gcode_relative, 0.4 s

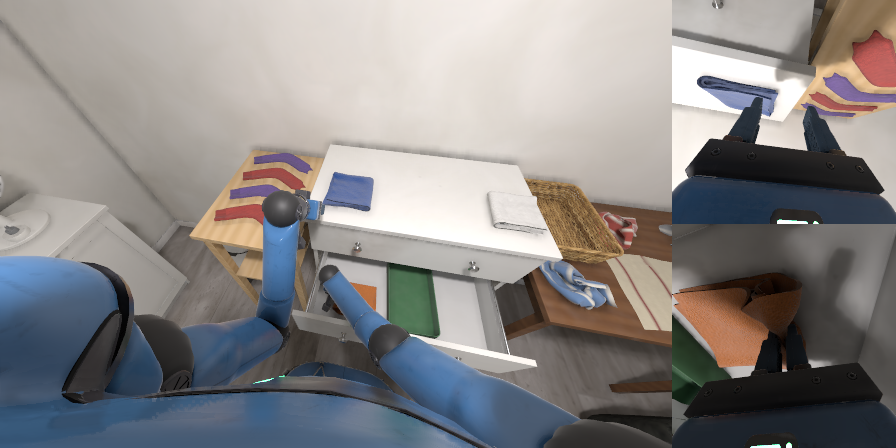R 456 61 34, 11 -19 -98, 2 98 -19, 13. L 538 180 466, 69 -1 -72, 0 100 -2, 58. Base. Head 11 52. Camera 104 15 965, 61 12 -78, 20 -98 0

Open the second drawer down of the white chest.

T1 G91 G1 X-0.5 Y2.0 Z-3.5 A0.5 B0.4 C0.1 S7.0
